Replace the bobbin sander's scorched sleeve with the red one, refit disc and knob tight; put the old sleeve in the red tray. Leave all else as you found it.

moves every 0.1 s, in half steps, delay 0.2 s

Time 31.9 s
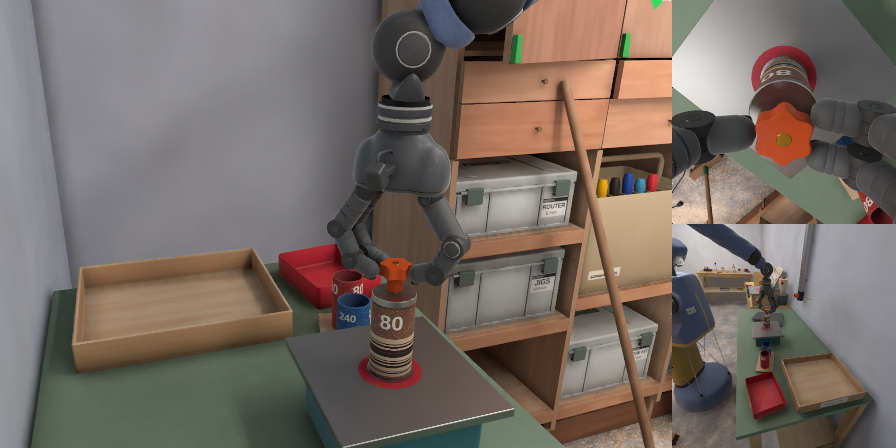C519 R519575415500600500413500550034t500470659i515527660m485526660e611445477

R502498496502606501500t500501500
R504498496502606501500t500501500
R504496497500606500500
R503498499500606500500i500499500e470530530
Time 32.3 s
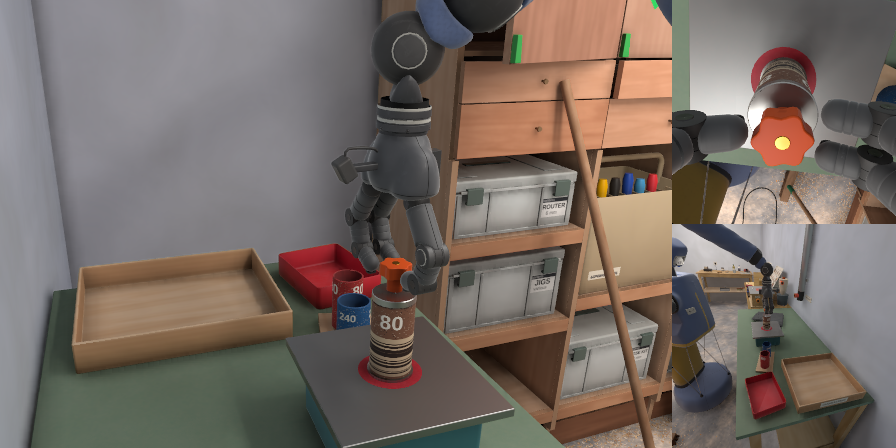C519 R519575415500600500465500594044t500466659i515533661m485532660e603451487

R501498498500606500500
R503498495500604500500
R502498496500604500500e472528520
R501498498501602498500
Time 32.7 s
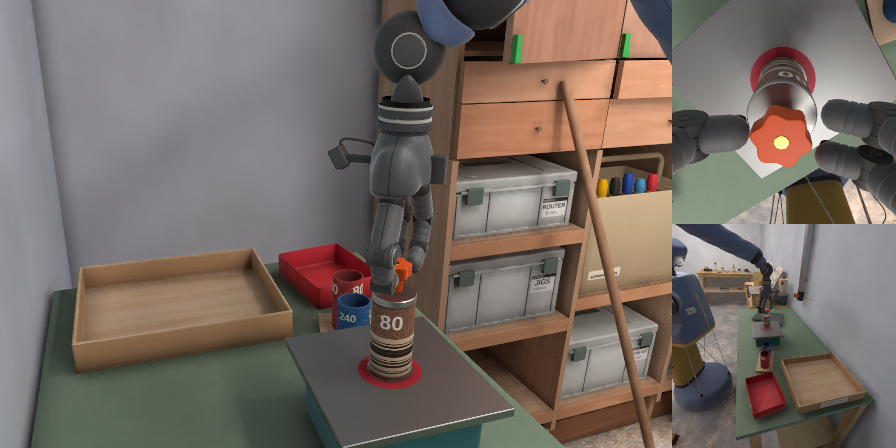C519 R519575415500600500541500591043t500466659i515532661m485532660e597457494

R502496496500600500500
R502498496500600500500
R503498499500600500500e475526514
R503498499501600498500
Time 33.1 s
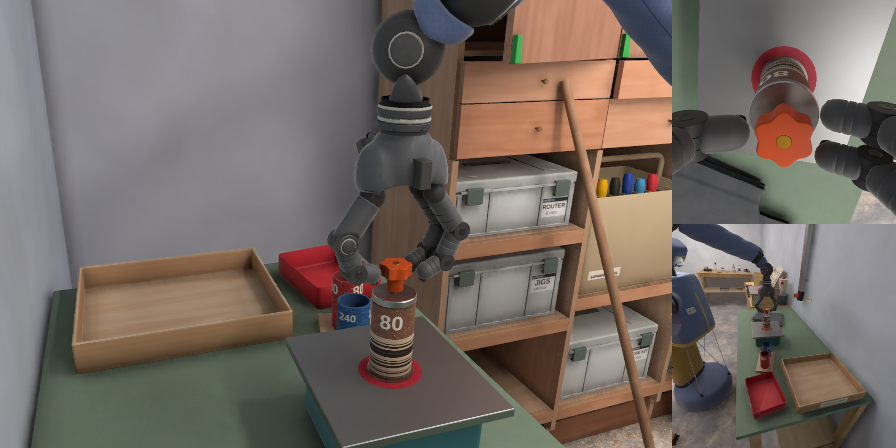C519 R519575415500600500593500537043t500466659i515532661m485532660e591463499

R502498496500600500500
R502500496500602500500e477528511
R503498499500602500500
R502496496500602500500
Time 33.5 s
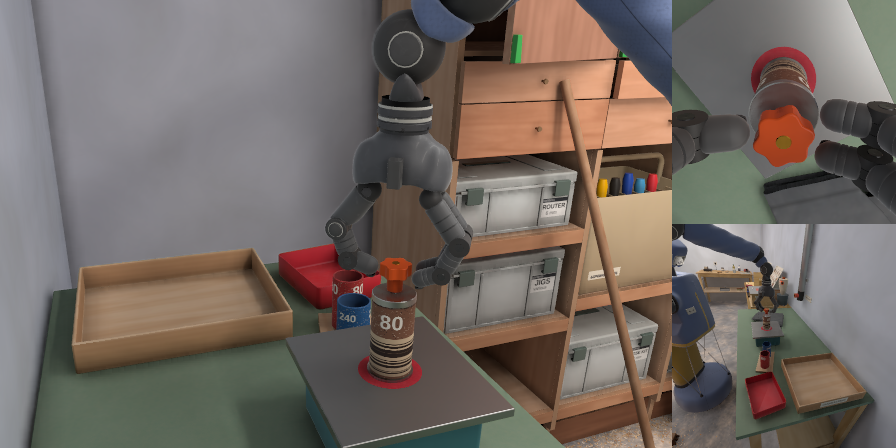C519 R519575415500600500594500465043t500466659i515532661m485532660e586469503

R501496498501600498500e479526507
R501500498501600498500
R502498496500600500500
R504498497500602500500e482524509
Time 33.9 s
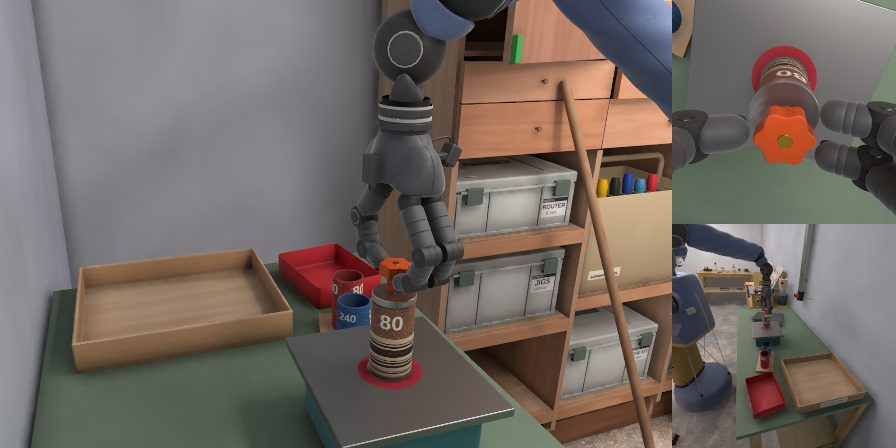C519 R519575415500600500544500410043t500466659i515532661m485532660e582474505

R503498499500600500500
R504496497500594500500e487516503
R501498498500592500500e503494495
R502498496500590500500
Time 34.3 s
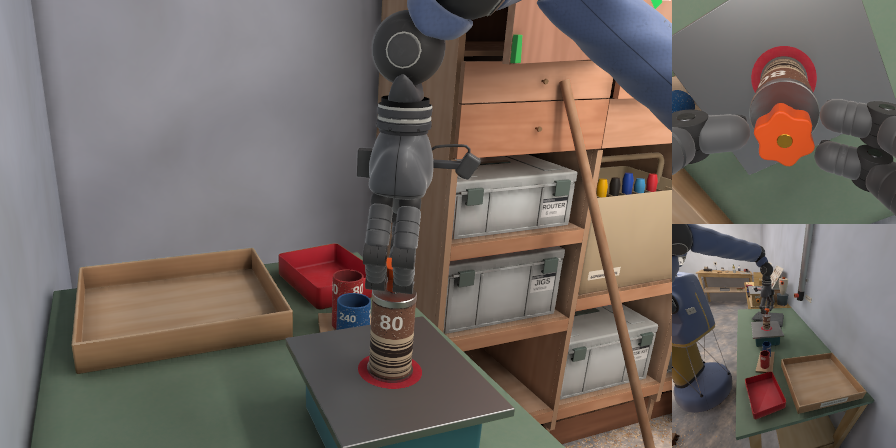C519 R519575415500600500472500404043t500466659i515532661m485532660e579479507

R504496497500594500500e492510503
R503498499500594500500
R501498498500594500500e492510503
R501498498500588500500e504492496
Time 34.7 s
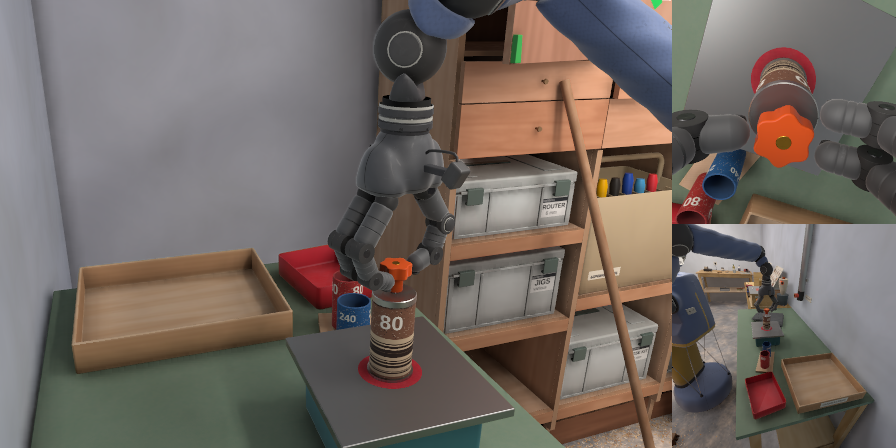C519 R519575415500600500418500443043t500466659i515532661m485532660e579479507

R504496497500556500500
hold
R501500498500504500500
hold
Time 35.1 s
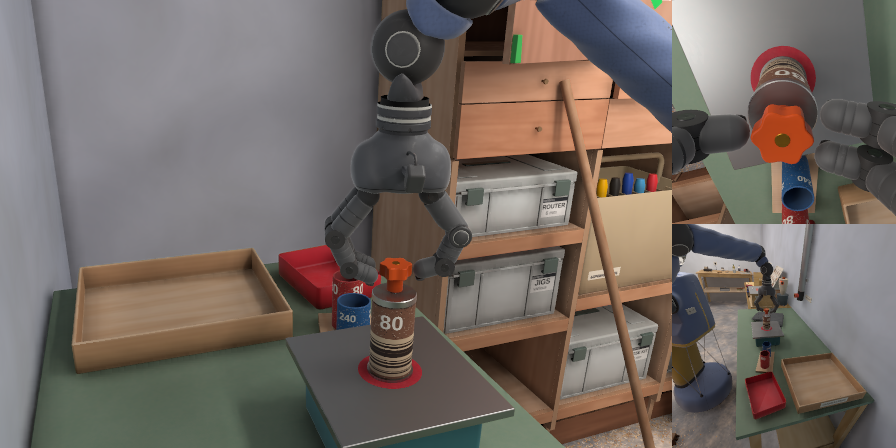C519 R519575415500600500400500498043t500466659i515532661m485532660e579479507

hold
R504496497500496500500t500504500i500496500m500496500e509488496
R505496498t500512500i500489500m500489500e513482493
R505496498502496501500t500505498i500496498m500496498e507490495
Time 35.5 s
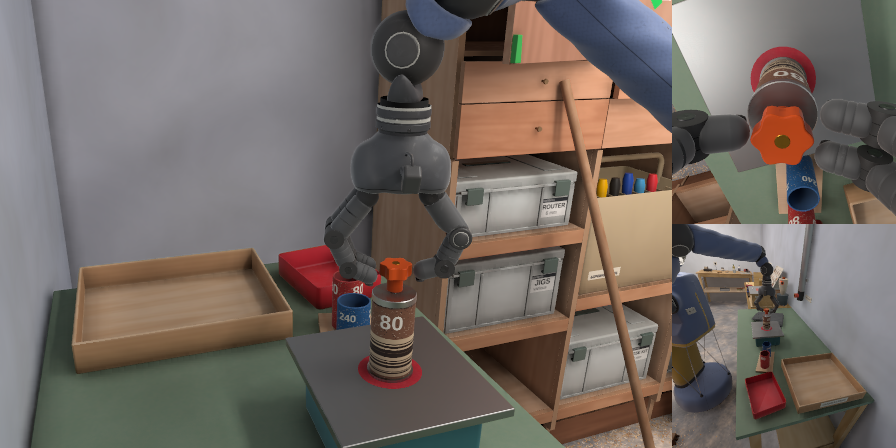C519 R519575415500600500400500500043t500466659i515532661m485532660e579479507

R504498497500494500500t500509495i500493496m500493496e501498498
R499498497500494500500t500514492i500491494m500491494e500502500
R499496497500496500500t500515492i500490495m500490495
R499494497500496500500t500517492i500489496m500489496
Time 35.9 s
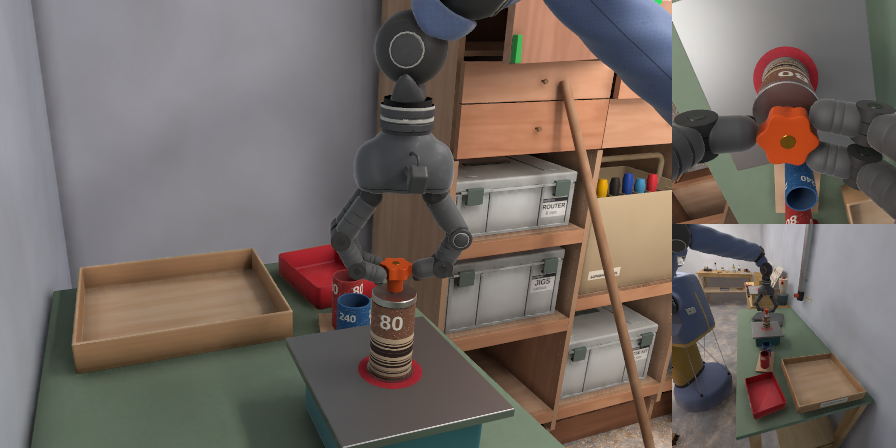C519 R520575415500600500400500497030t500473658i515525659m485525659e581476506

R499494497500488500500i500488496m500489496
R499494497500456500500t500517492m500488496
R499494497500420500500e511484492
R499496497500402500500m500489496
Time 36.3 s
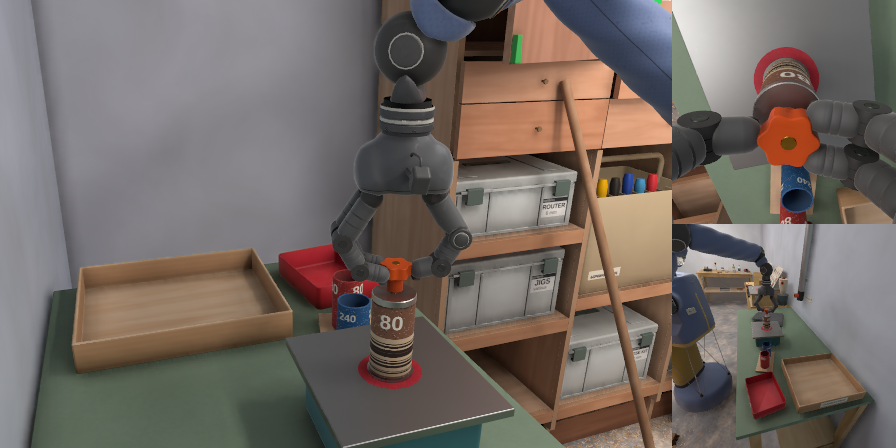C519 R520575415500600500400500491025t500475657i515522658m485523658e581476506

R499496497500398500500t500516492i500489496e518476487
R500496496500396500500
R500494496500398500500e517476484
R500496496500398500500t500515493i500491496m500491496
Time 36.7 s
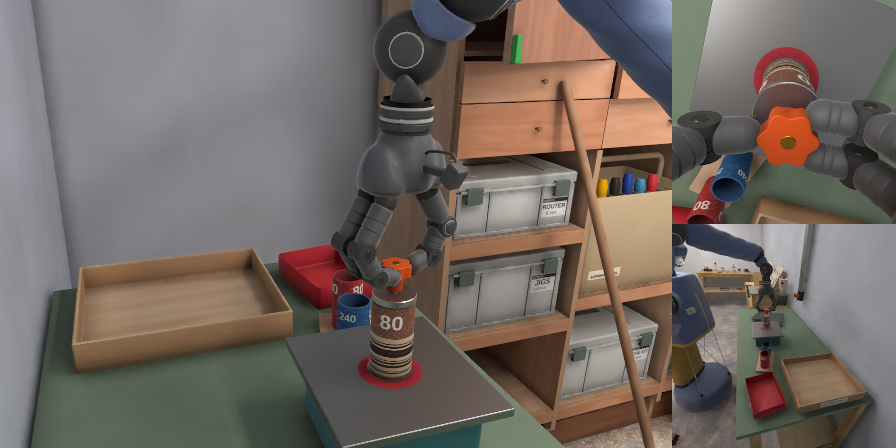C519 R520575416500600500426500433025t500475658i515522658m485522658e584472504

R501496494500398500500e519474480
R501494494502396501500t500514493
R504494493502396501500
R504494493500398500500m500492496e521474479
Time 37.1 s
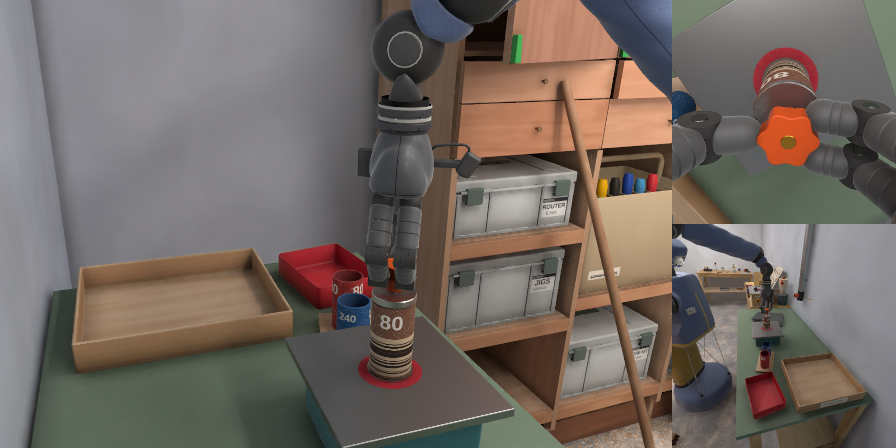C519 R519575416500600500490500400025t500475658i515522659m485522658e589466501

R505494494500396500500i500492496m500492497e524472478
R505494494499396502500e523474476
R505494494500394500500e523474476
R507494495500394500500e525474472
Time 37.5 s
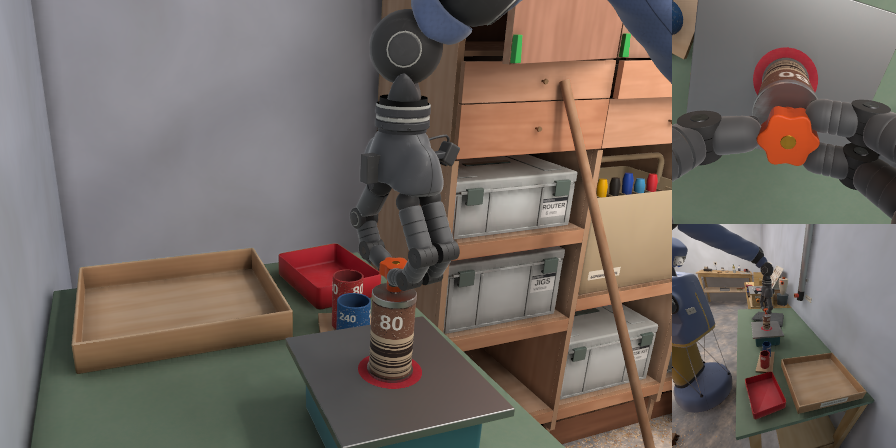C519 R519575416500600500561500421025t500474658i515522659m485522659e594460497

R507494495502394501500e525474472
R509494496501392503500e526474470
R509494496499392502500e526474470
R508494497500392500500e527476469
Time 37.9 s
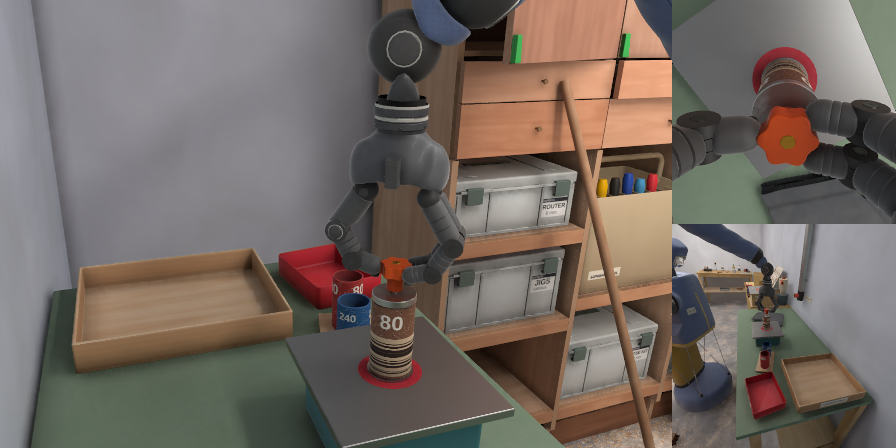C519 R519575415500600500599500485026t500474658i515522659m485522659e599455491

R508494497500394500500t500514494i500492497
R507494499500394500500e528478467
R509494500499392502500
R509494500499392502500
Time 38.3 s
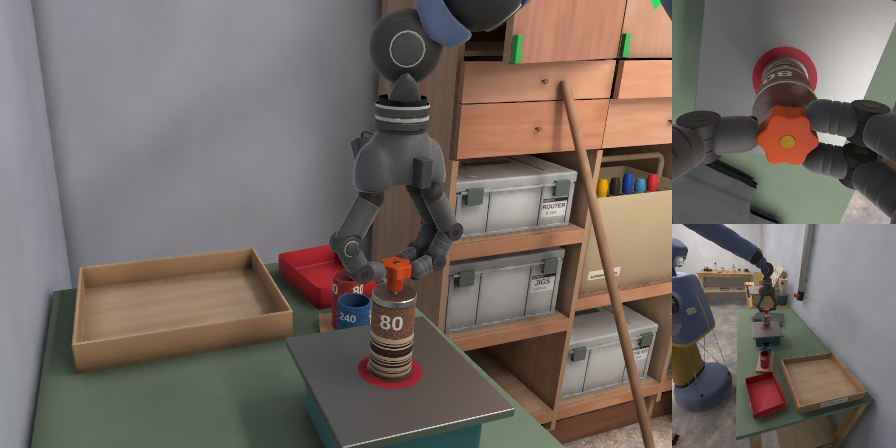C519 R519575415501600500580499559026t500474658i515522659m485522659e605449484

R506494501500392500500t500513494i500493497m500493497e525478459
R506494501500394500500m500494497
R506494501499394502500i500494497
R505494503499398502500e513492478
